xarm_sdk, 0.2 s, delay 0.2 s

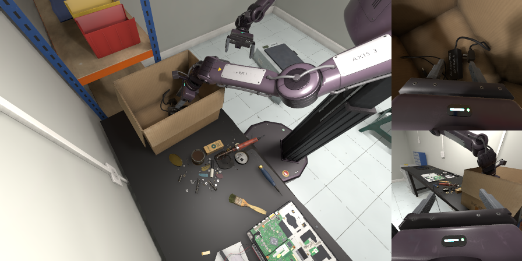R 444 -113 977, 0 100 -7, 99 1 14, 110. L 689 139 866, 51 9 -85, 17 -99 0, 62. Camera 509 639 1530, 9 -47 -88, -98 -19 0
right.set_servo_cartesian([444.2, -113.3, 977.4, 115.5, -80.8, 154.6])
right.set_gripper_position(850)
left.set_servo_cartesian([689.3, 138.8, 865.7, -179.9, -31.5, 9.9])
left.set_gripper_position(476)

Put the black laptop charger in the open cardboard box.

right.set_servo_cartesian([444.1, -113.5, 977.5, 115.9, -80.7, 154.2])
left.set_servo_cartesian([692.0, 136.9, 966.8, -180.2, -39.8, 10.0])
